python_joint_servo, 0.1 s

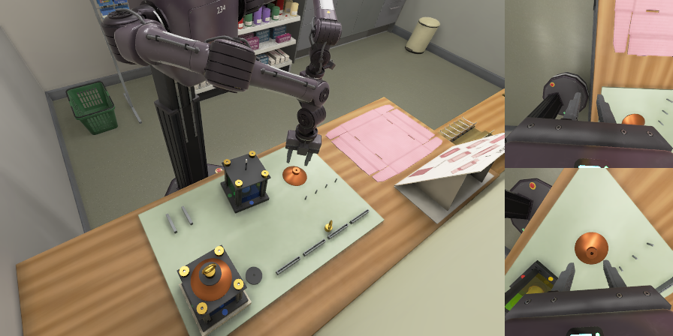R joints 97 -6 -122 74 -60 16 52, 483 55 110, 0 -1 -100, 86 50 -1, 54. L joints 116 71 -131 127 -72 -3 -147, 356 298 161, 0 0 -100, 94 -34 0, 29. Torso joints 818. Base. Camera 712 -542 818, -36 51 -78, 77 64 6
right.servo_j([1.700, -0.099, -2.137, 1.291, -1.045, 0.276, 0.899])
right.gripper.move(0.054)
left.servo_j([2.017, 1.236, -2.281, 2.214, -1.256, -0.060, -2.570])
left.gripper.move(0.029)
torso.move(0.818)
base.move(0.000, 0.000, 0.000)

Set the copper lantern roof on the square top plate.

right.servo_j([1.658, -0.139, -2.171, 1.228, -1.007, 0.274, 0.823])
left.servo_j([2.015, 1.232, -2.280, 2.214, -1.255, -0.059, -2.567])
base.move(0.000, 0.000, 0.001)
